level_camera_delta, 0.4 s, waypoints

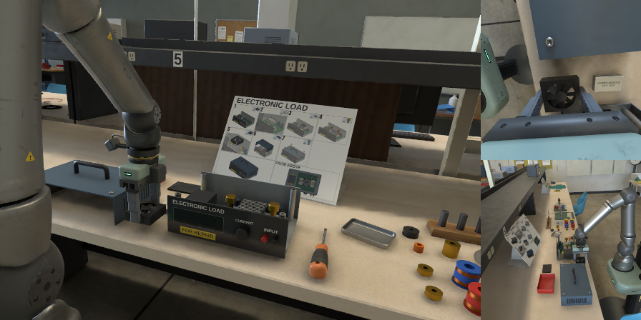R -200 342 660, 0 100 0, 31 0 95, 67. Base. Camera 388, 2 30 95, 100 -6 0

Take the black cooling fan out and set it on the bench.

R500526500500500500490 B500500500
